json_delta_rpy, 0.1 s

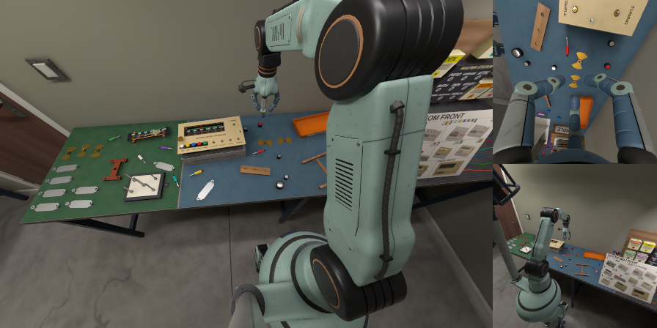R 549 86 247, -3 -2 -100, 96 -27 -2, 35, tips 0 -26 147, 22 13 147, -22 13 147. Base. Head -5 60. Camera 35 204 713, 50 -4 -87, -9 -100 0

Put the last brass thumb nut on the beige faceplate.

{"base": {"forward": 0.1, "left": -16.1, "turn_left": 0.0}}
